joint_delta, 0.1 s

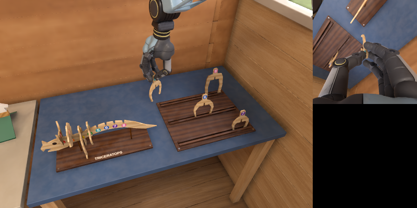R joints -9 49 11 75 -5 51 -29, 858 244 254, 6 10 -99, 67 73 12, 1, tips 0 -7 175, 30 5 176, 0 17 179, -30 5 176. Torso joints 595. Camera 125 372 778, 72 -13 -68, -18 -98 -1

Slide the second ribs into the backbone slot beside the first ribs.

R484492532511487505445499t500509496i500500500m500490496r500500500
